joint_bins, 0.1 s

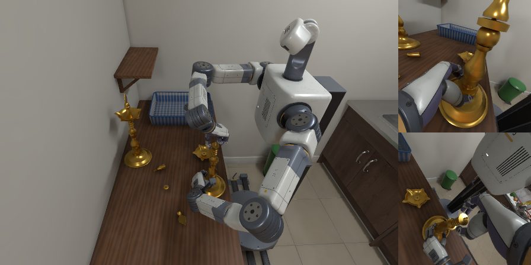R joints 95 -11 -92 77 128 -108 -118, 350 109 1096, 0 -1 -100, -86 -51 0, 41, tips 15 19 124, 24 75 126, 6 74 125, -10 41 66, -21 39 59. L joints 59 51 -104 92 -28 44 122, 353 111 850, -63 -45 -64, -50 86 -11, 40, tips 15 -18 124, 23 -77 125, 7 -70 125, -10 -43 56, -22 -42 51. Torso joints 769. Base. Camera 476 770 1721, -6 -76 -64, -100 5 4

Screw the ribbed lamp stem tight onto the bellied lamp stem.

128 128 128 128 128 128 128 92 128 132 129 127 123 128 128 125 128 128 128 128 128 128 128 128 128 128 128 128 128 128 67 128 128 128 128 128 128 128 128 128 128 128 128 128 128 128 128 128 128 128
